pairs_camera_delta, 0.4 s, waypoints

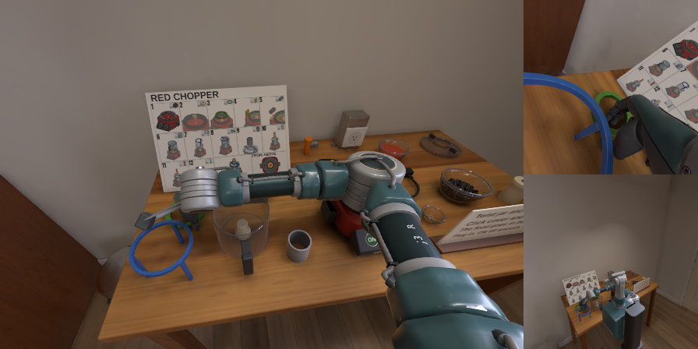R -189 126 558, -1 74 67, -62 -53 58, 32, tips 15 24 125, 23 71 126, 6 71 125, -10 40 66, -21 39 59. Base. Camera 484, 0 -74 -67

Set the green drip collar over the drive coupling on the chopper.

position x=+0 y=+0 z=+0 grip=-14 thumb thumb_x=+0 thumb_y=+8 thumb_z=+0 index index_x=+0 index_y=-10 index_z=+0 middle middle_x=+0 middle_y=-7 middle_z=+0 ring ring_x=+0 ring_y=+0 ring_z=+0 little little_x=+0 little_y=+0 little_z=+0 | base forward=+0 left=+0 turn_left=+0.0
